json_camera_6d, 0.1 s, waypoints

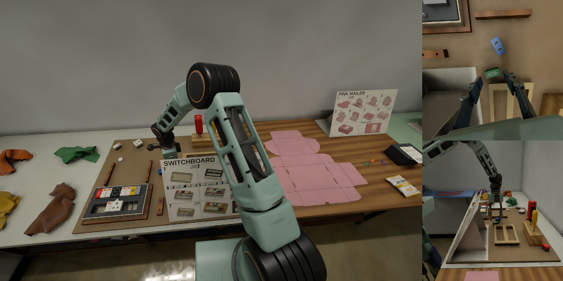R -191 143 829, 1 69 72, -31 -69 66, 58. Base. Camera 780, 0 -69 -73
{"arm": {"position": [-0.191, 0.143, 0.829], "rotation": [-0.951, 0.229, -0.210, -0.310, -0.686, 0.658], "gripper": 0.058}, "base": [0.000, 0.000, 0.000]}

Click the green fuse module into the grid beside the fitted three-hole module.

{"arm": {"position": [-0.191, 0.158, 0.845], "rotation": [-0.948, 0.235, -0.215, -0.318, -0.684, 0.656], "gripper": 0.058}, "base": [0.000, 0.000, 0.000]}
